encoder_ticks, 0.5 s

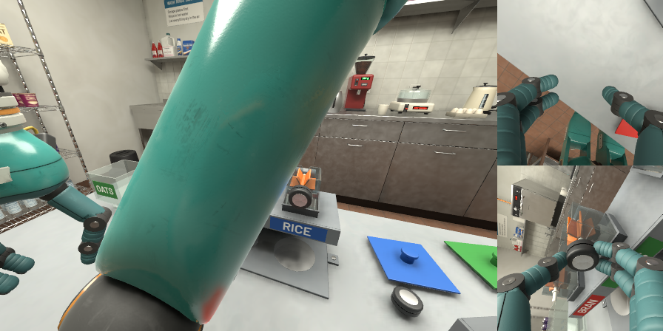R joints 109 -2 -128 96 -146 101 129, 491 37 179, 98 -12 -15, -18 -40 -90, 27, tips 0 -21 144, 12 23 145, -12 24 146. L joints 69 71 -68 128 -98 83 2, 343 222 163, 1 1 -100, 33 -94 0, 50, tips 0 34 145, 12 -33 147, -12 -33 147. Torso joints 487. Base. Head 0 23. Camera 199 0 340, 92 0 -39, 0 -100 0
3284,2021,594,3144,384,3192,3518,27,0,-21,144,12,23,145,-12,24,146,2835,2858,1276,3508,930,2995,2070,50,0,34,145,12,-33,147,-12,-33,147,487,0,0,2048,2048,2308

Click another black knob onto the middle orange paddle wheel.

3232,2020,579,3125,302,3255,3741,13,0,10,129,12,-2,137,-12,-3,136,2835,2856,1275,3505,929,2995,2068,50,0,34,145,12,-33,147,-12,-33,147,487,0,0,2048,2048,2308
